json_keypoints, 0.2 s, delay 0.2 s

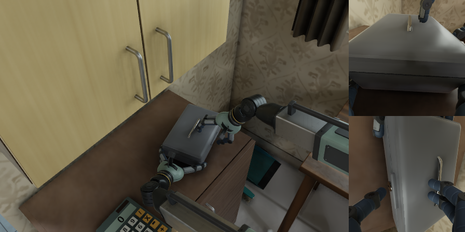R 682 -138 73, 49 19 -85, 79 31 53, 68, tips 0 -43 145, 12 43 146, -12 43 146. L 709 -22 21, 34 -85 -39, -93 -37 0, 126, tips 0 84 140, 12 -86 139, -12 -81 142. Camera 209 430 982, 52 -43 -74, -67 -74 -4
{"right": {"points": [623.3, -160.8, 174.9, 647.3, -151.5, 49.6, 717.3, -124.2, 96.4], "thumb": [0.0, -42.7, 144.9], "index": [11.5, 42.9, 146.5], "middle": [-11.5, 42.9, 146.5]}, "left": {"points": [667.8, 80.6, 68.6, 640.8, -48.9, 21.6, 776.5, 5.3, 21.2], "thumb": [0.0, 84.0, 139.7], "index": [11.5, -85.8, 138.9], "middle": [-11.5, -81.0, 142.1]}}

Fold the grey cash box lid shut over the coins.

{"right": {"points": [621.4, -161.5, 166.0, 645.4, -152.2, 40.7, 715.5, -124.8, 87.5], "thumb": [0.0, -43.7, 144.9], "index": [11.5, 41.7, 147.2], "middle": [-11.5, 41.6, 147.2]}, "left": {"points": [667.9, 80.8, 68.6, 639.9, -48.5, 21.5, 776.0, 4.7, 21.1], "thumb": [0.0, 72.1, 145.0], "index": [11.5, -70.5, 145.7], "middle": [-11.5, -70.2, 146.7]}}
